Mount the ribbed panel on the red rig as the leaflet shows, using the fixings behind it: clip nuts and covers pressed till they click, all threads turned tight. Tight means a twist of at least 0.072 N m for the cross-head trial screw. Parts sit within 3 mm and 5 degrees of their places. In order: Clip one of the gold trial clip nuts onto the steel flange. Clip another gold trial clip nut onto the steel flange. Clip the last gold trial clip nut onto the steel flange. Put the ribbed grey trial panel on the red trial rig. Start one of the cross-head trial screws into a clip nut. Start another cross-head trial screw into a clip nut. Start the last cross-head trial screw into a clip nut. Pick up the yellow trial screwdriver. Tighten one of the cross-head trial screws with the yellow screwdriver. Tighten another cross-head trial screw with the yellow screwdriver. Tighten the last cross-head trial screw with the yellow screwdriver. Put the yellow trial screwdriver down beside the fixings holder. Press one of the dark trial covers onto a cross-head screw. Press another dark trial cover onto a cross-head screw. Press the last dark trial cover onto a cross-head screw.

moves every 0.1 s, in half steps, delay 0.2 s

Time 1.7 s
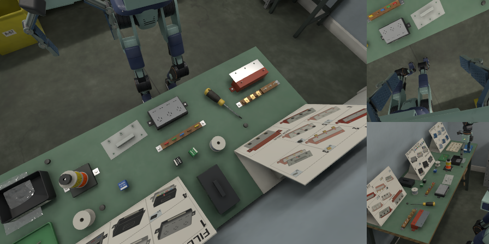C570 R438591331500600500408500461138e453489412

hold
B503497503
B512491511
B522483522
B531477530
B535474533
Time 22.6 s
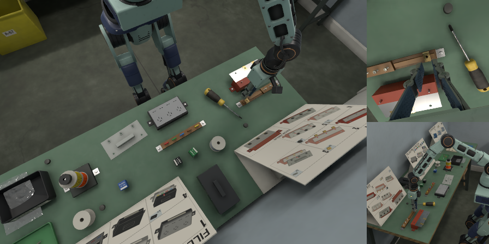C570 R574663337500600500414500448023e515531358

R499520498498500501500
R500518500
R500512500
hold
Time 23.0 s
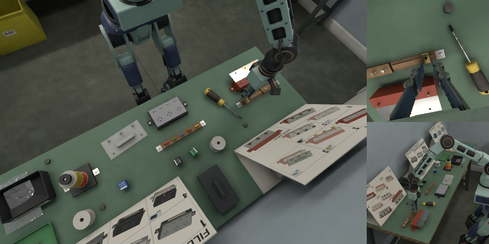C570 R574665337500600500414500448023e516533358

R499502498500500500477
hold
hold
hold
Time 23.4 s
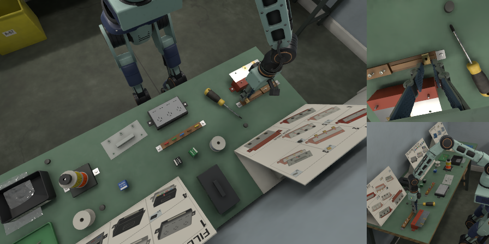C570 R574667337500600500415500448022e516533358

hold
hold
R500496500
R500474500
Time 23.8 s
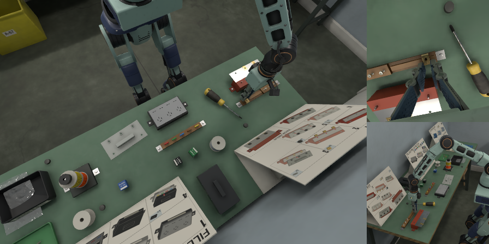C570 R574667337500600500414499448015e516533358

R499448506
R490442530
R478456557
R469476576
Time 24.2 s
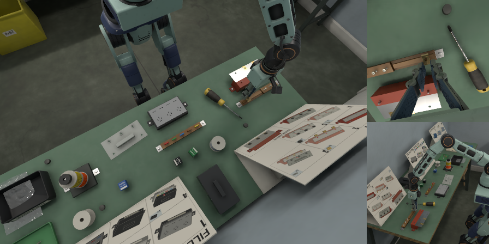C570 R573661337500600499414499448015e515529359

R465492584
R463500588
R463502588
R463502588e496474535
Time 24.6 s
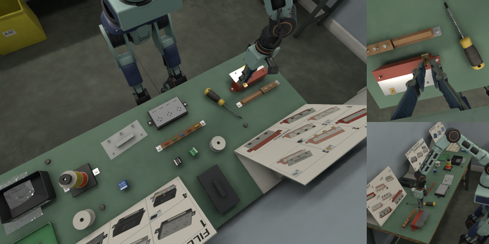C570 R567655352500600499414499448015e512518367

R467504580e498480531
R478520551e513498520
R491534524e522516506
R498528507e516516498
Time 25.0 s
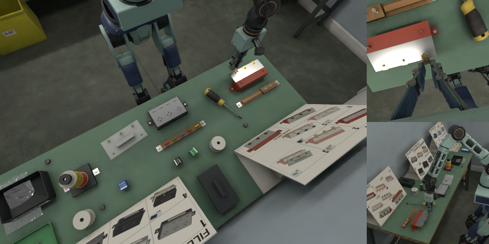C570 R560655371500600499414499448015e511512376

Re506506498
hold
hold
R501500494
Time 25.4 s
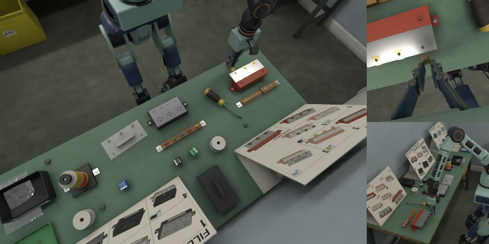C570 R558660374499600500414499448015e515514377

R504500489
R508500487
R509500486
R511500484
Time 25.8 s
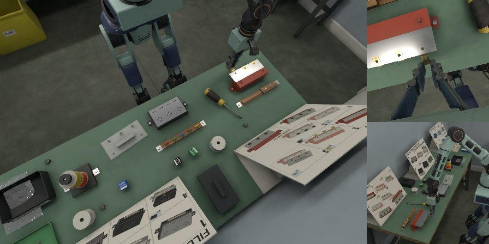C570 R559660373499600500414499448015e515514376

R509502486502500499510
R506502491502500499506
R502500496500500500500
hold
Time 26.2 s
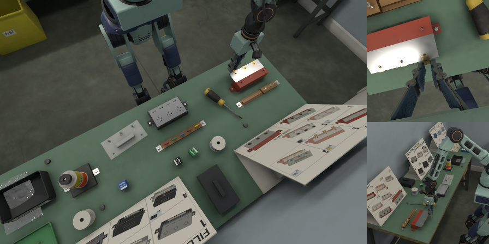C570 R561660370500600500414500448018e514516374

R498500501
R494506509
R489510518
R491508514
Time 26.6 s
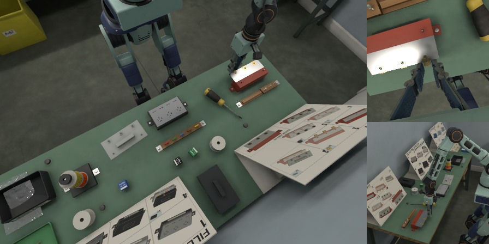C570 R561660369500600500414500448021e514516374

hold
hold
R501500502500500500479
hold
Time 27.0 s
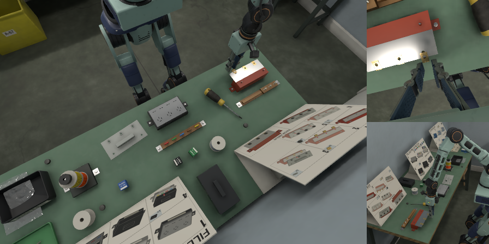C570 R559662372500600500414500448021e515516375

R500500500
hold
hold
hold
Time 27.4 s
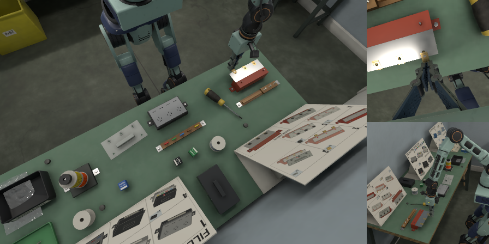C570 R560662372500600500414500448000e515516375

R502500499
R504500492
R508500487
R510500483
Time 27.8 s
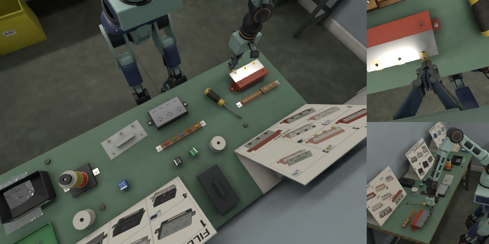C570 R560662372500600500414500448000e515516375

R511500484
R511500482
R515500476
hold
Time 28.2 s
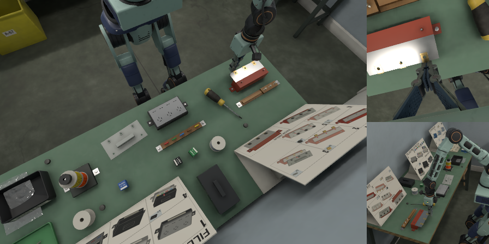C570 R561662370499600501414499448000e515517373

R513500480
R506500491
R500496503
R498478507
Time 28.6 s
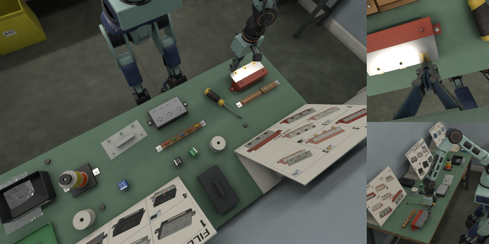C570 R561662369498600502415499448000e515518372

R496460508500500500540
R496454505500500500500
R498458501
R500474500
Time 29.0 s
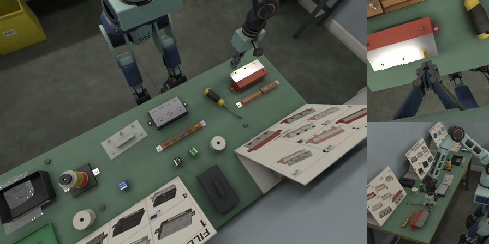C570 R561656370500600500414500448001e513514375

hold
hold
hold
hold
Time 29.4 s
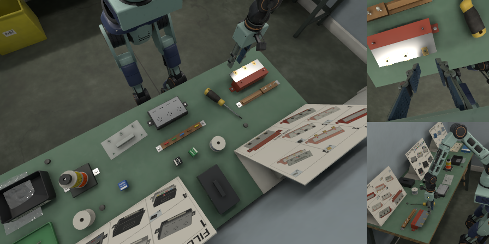C570 R560651370500600500414500448040e509510376

hold
R494470495
R482440486
R461432472500498500500
R443442458500496500540
R428466447501498502540
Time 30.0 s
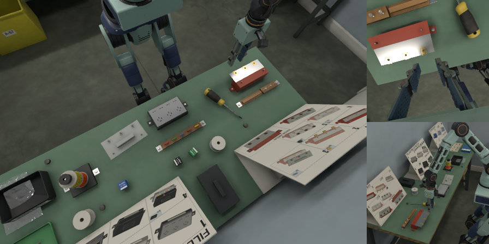C570 R560647370500600500414500448040e505506377

R417488440501498502540
R416500438501498502540
R415502436498498501540
R416500438498498501534
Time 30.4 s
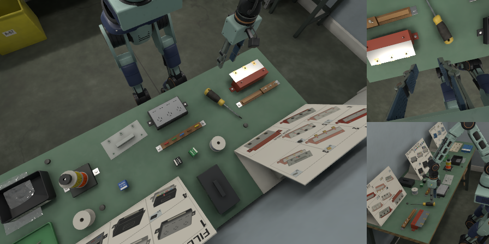C570 R544637358500600500415500447057e491499376

R416500438
R414500439e450498480
R415500436e448500481
R415500436498498501500
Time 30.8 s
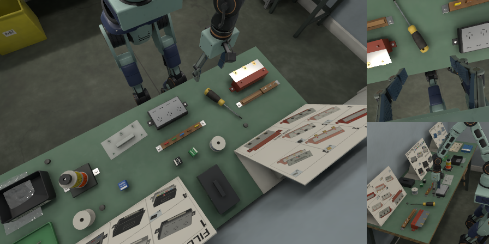C570 R525637345500600500416500445105e480497373

R413500438
R417500440501498502500
R417500440501498502500
R416500438498498501500
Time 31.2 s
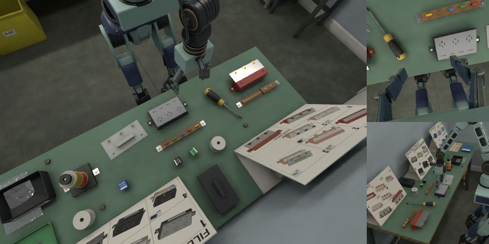C570 R506637331500600500417500445105e469497370

R417500440
R415500436
R413500438498498501500
R416500438
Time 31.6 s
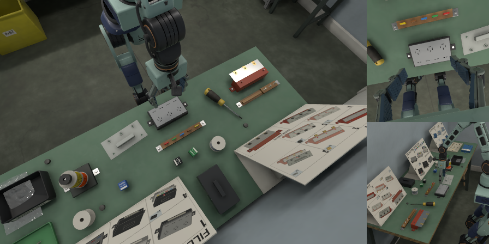C570 R488637318500600500418500443105e460499365

R417498440
R417500440
R413502438500498503500e454526475
R416510438
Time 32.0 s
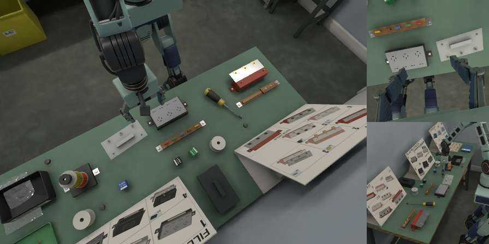C570 R469637304500600500418500442105e450502361

R422522443500498500500
R442552456
R460578470498498501500
R476586481
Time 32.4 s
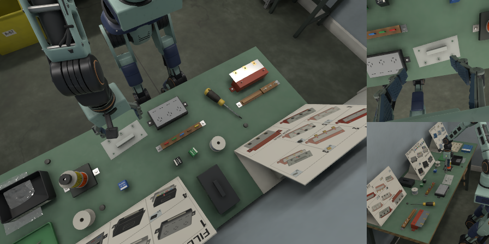C570 R451639291500600501419500441105e440509354

R487572490
R495542496
hold
R500500500
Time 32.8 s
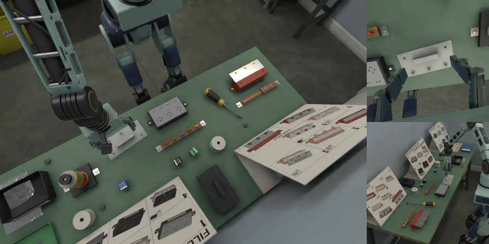C570 R444656287500600501420501440105e437521345

hold
R503504500
R508526504
R512548506499498498500
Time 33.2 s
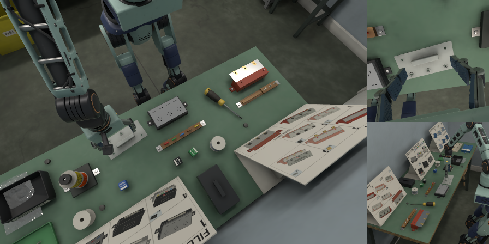C570 R444658286499600500420500440105e437522344

R509554506
R504544502
R500524500
hold
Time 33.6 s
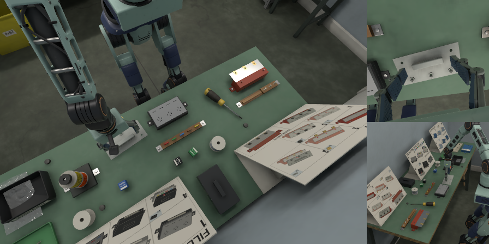C570 R446665287500600500420500440105e437526340

hold
R500500500500500500460
R500500500500500500460
R500500500500500500460
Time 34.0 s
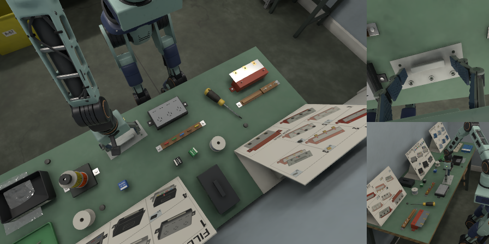C570 R446669287500600500420500440105e437528339

R500500500500500500467
hold
hold
R500496500
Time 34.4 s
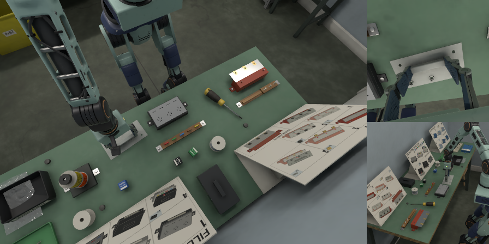C570 R446669287500600500420500440079e437528339

R503474500
R504446502
R508418507501502502500
R512402509
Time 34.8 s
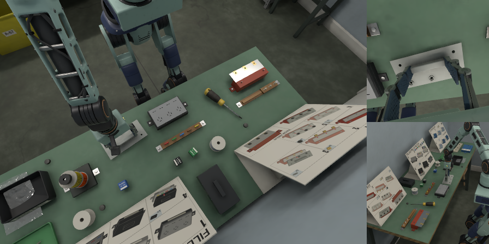C570 R446667287500600500420500440079e438526340

R520396513
R530404523502502499500
R553432538e522450546
R574466552e531462534
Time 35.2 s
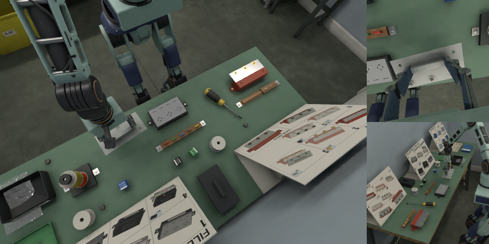C570 R449647289499600500420499441079e440513350

R587488559501502502500e540470527
R592498563e545476524
R590500563502502499500e546480521
R588500561
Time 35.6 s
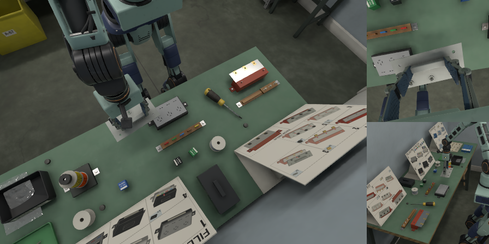C570 R463637299499600500419499442079e447504359

R588500561
R591500564502502499500
R590500563
R588500561502502499500
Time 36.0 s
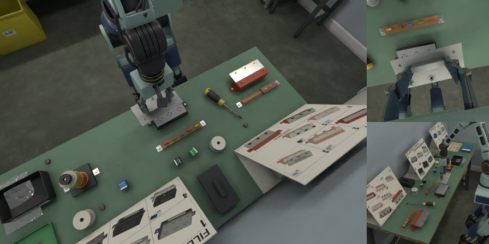C570 R483637313499600500418499443079e458500364

R588500561
R591500564
R590500563500502500500
R588500561
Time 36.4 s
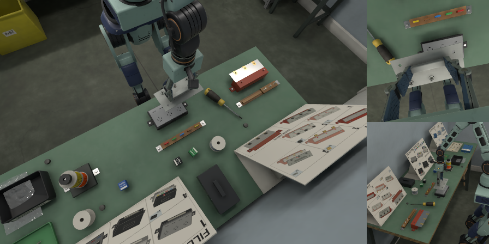C570 R503637327499600500417499444079e468498368

R588500561
R588500561500502497500
R590500563e540508507
R591500564502502499500e543512508
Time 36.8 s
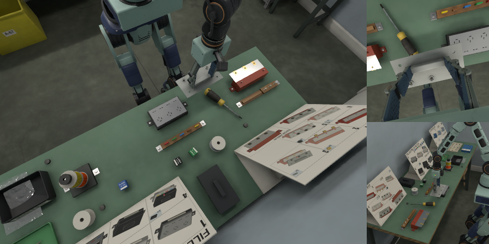C570 R520637339498600500417499445079e479498372

R590500563e548512511
R592498563
R590500563502502499500
R588506561
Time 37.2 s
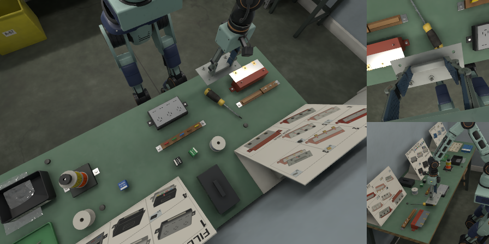C570 R542637354499600500416499446079e490500374

R579526556500502497500
R569548548
R547566532499502498500
R526568518
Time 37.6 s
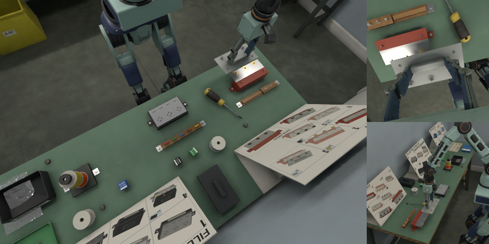C570 R561639367499600500415499448079e503505377

R510542507
R500512500
hold
hold
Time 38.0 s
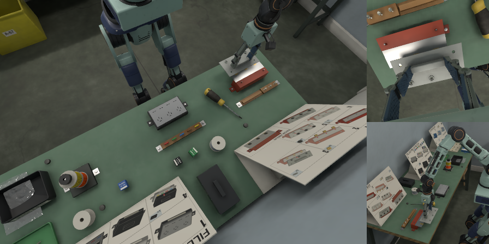C570 R569652372499600500414499448079e514513377

R520502487
R541504472
R551506464500500500500
R549506466499500498500
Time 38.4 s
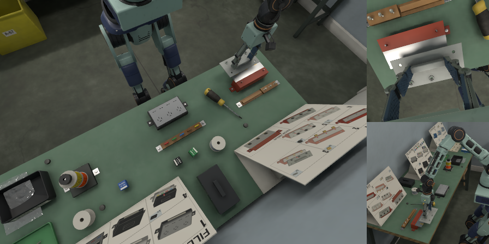C570 R570652371500600500414500448079e514514377

R536508475
R519512486
R506516495
R504516499
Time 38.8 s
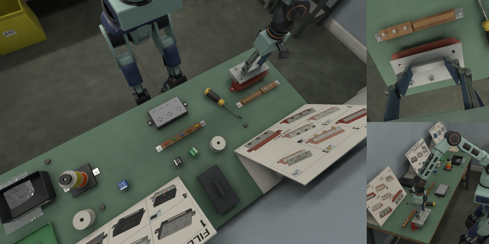C570 R580654364499600500414499448079e519521373

R501516502
R500514500500500500510
R499508498500500500509
hold
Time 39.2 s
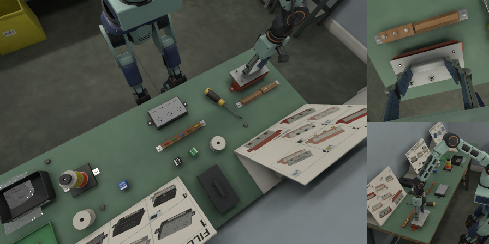C570 R581657363500600499414500448079e521524373

hold
R500496500
R504474499e488488497
R515454496500500500460
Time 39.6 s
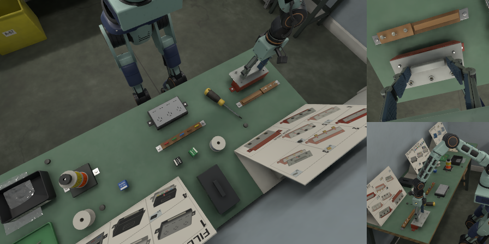C570 R581658363500600499414499448089e521524373

R543456488500500500460
R573472480503500500460
R590492480503500500460
R592506479500500500460
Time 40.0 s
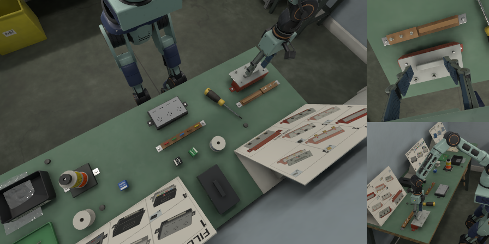C570 R585651362500600499414500448070e520523372

R588520481500500500473
R581532482
R552550489
R522556496
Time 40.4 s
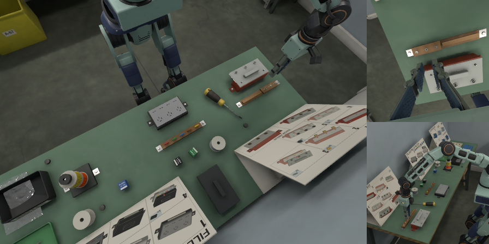C570 R605651357499600501414500448016e530539372

R506536498
R502512499
hold
hold
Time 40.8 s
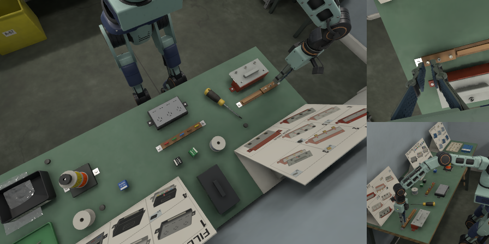C570 R612661355499600501414499448016e536552373

R502508499
R502516499
R500518500
R499516498499500498484
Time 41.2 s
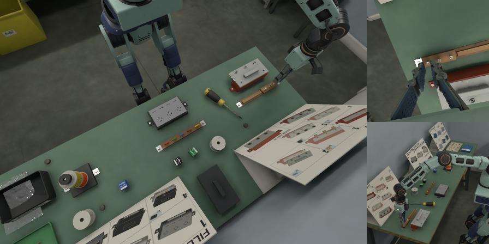C570 R612662355500600501414500448016e536552373

R499510498
hold
R500500500
hold
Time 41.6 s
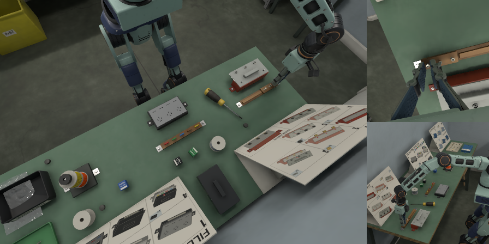C570 R612665355500600500414500448009e536553373

hold
R500498500
R500484500500492500500
R500468500500476500500
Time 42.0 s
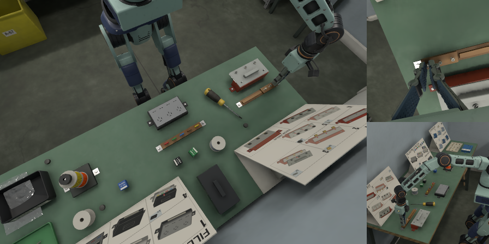C570 R612665355500600500414500448008e536553373

R500462500500444500500
R500466500500416503500
R500468500500402503500
R498468501500402500500e486492478
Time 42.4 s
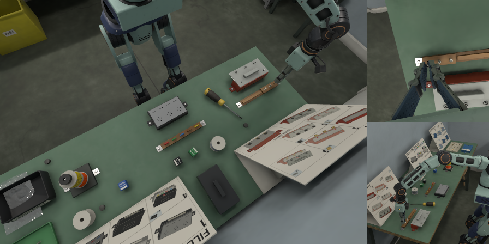C570 R612660355501600500422500437008e535550372

R495470504500402500500
R492474506500402500500
R488482511500400500500
R484488515501400502500
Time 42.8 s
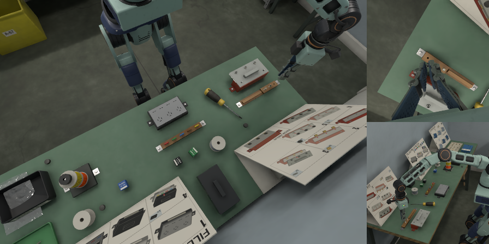C570 R611652355500600500494500400008e532548368

R480490517501402502500
R477494522500400500500
R474498522500402500500e476488475
R474500525501400502500
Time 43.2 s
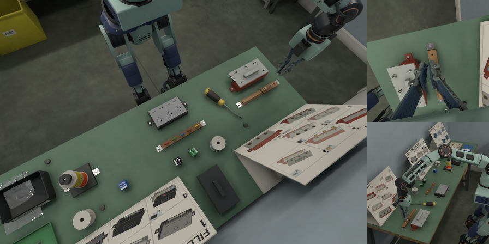C570 R608649359499600500564501423008e528544365

R474500525501400502500
R472500526500400500500
R472500526502402499500
R472500526503402500500
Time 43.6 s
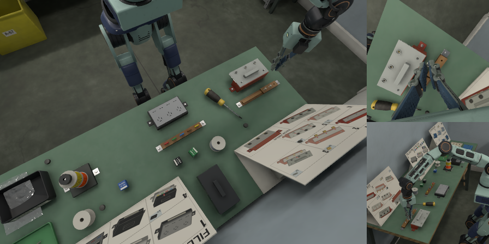C570 R603649363499600500598501480008e523542360

R474500525501402502500e480506477
R472500526500400500500e480506477
R472502526500400500500e482504479
R474500525500402500500e484504482
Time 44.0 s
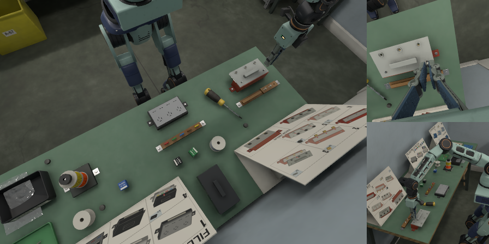C570 R597649370500600500580500560008e519541355

R474502525501402502500e485506484
R475504524501406502500e487510482
R482516516501436502500
R490526510501466502500
